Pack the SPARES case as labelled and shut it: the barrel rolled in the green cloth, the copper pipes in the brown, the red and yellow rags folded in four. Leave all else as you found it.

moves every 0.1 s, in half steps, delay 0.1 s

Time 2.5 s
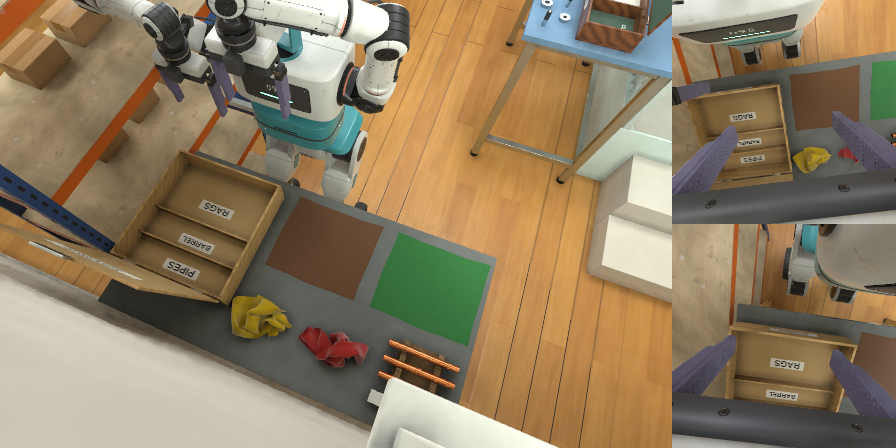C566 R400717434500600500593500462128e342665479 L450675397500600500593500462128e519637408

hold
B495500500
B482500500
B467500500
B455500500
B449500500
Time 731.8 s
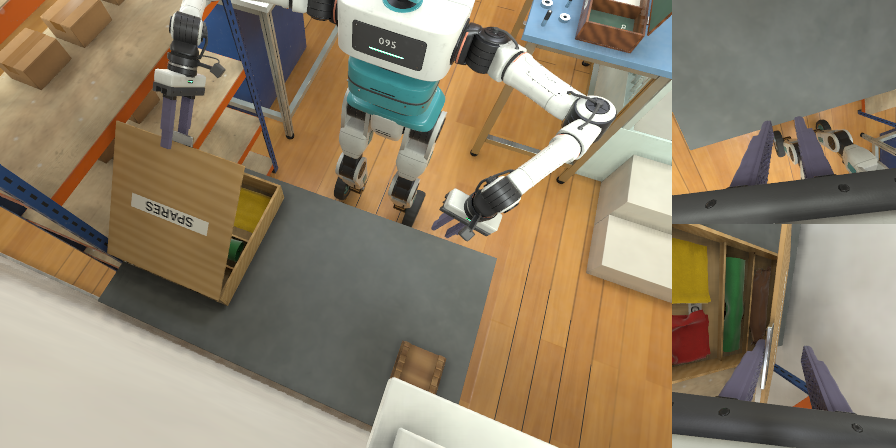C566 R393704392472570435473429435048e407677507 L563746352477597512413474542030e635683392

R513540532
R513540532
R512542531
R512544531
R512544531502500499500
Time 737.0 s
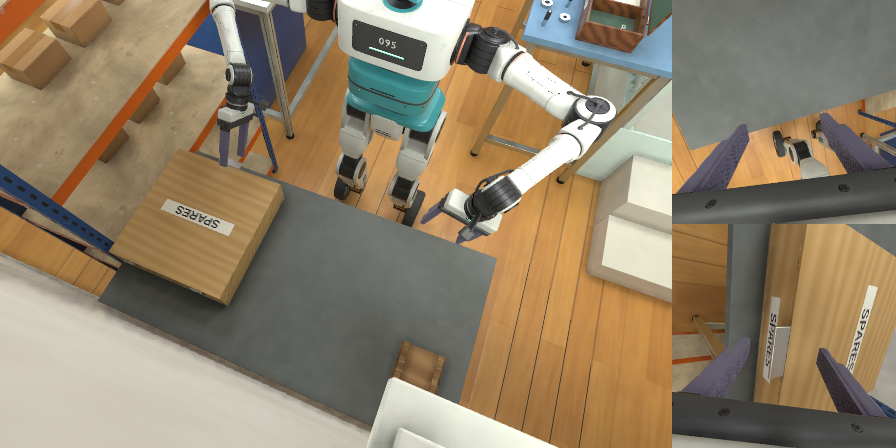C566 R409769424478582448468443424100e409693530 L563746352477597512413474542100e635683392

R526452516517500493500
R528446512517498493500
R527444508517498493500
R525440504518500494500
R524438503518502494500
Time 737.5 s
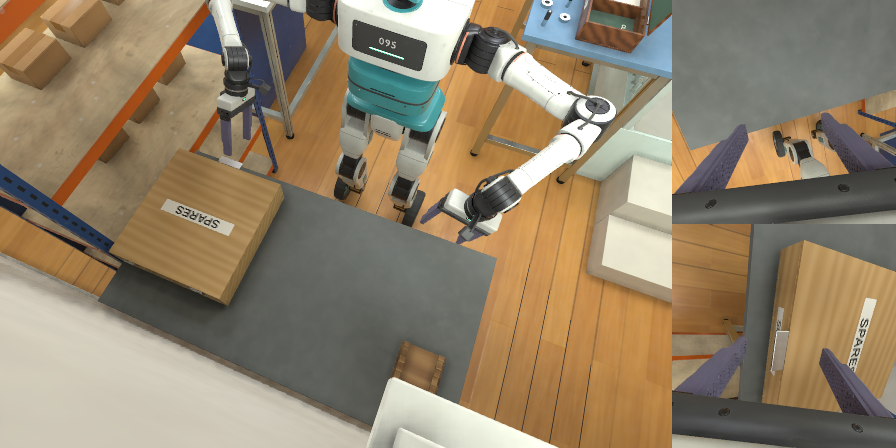C566 R416755428484591461465458416100e408691528 L563746352477597512413474542100e635683392

R523440501515500494500
R519442499513500494500e498466462
R516448498511500495500e498468467
R512454499509500496500
R506476501506500498500
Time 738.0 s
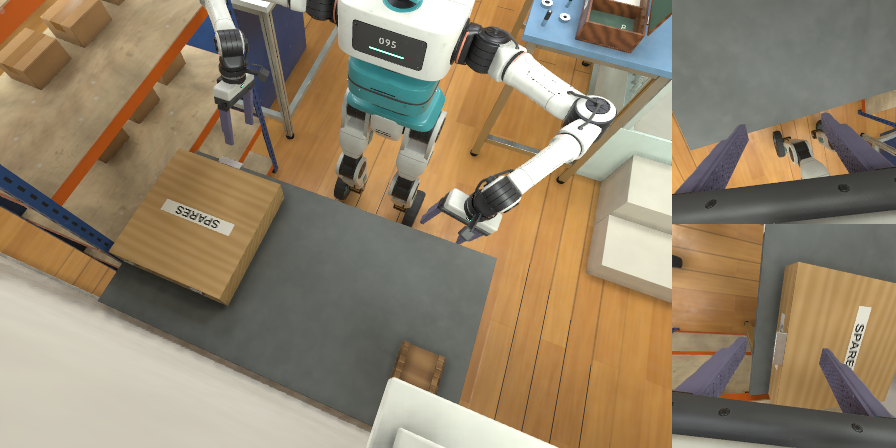C566 R421739428489596473463471412100e406683518 L563746352477597512413474542100e635683392

R500492500
hold
hold
hold
hold
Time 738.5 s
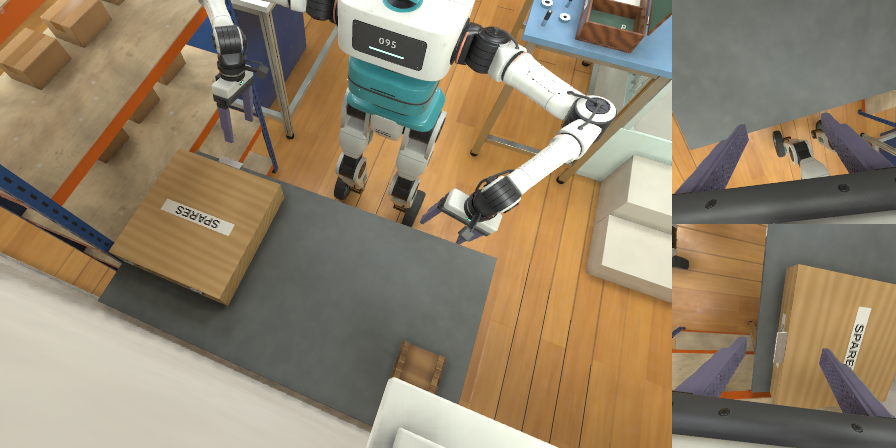C566 R422737428490596475463473411100e406682516 L563746352477597512413474542100e635683392

hold
hold
hold
hold
hold
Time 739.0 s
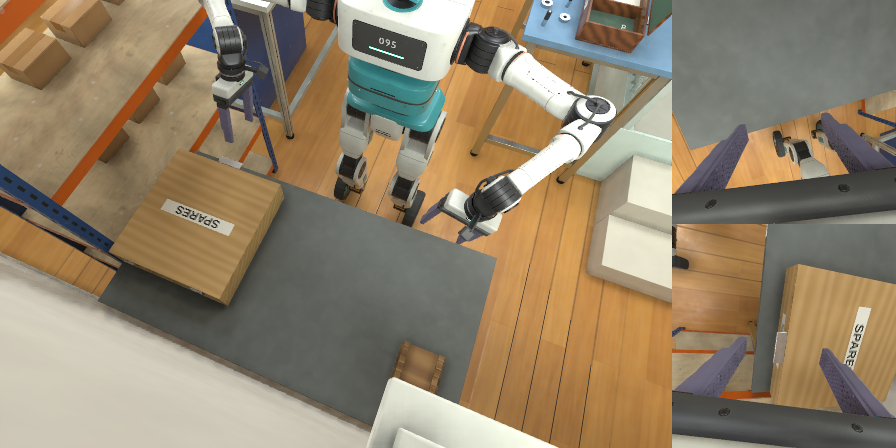C566 R422737428490596475463473411100e406682516 L563746352477597512413474542100e635683392

done
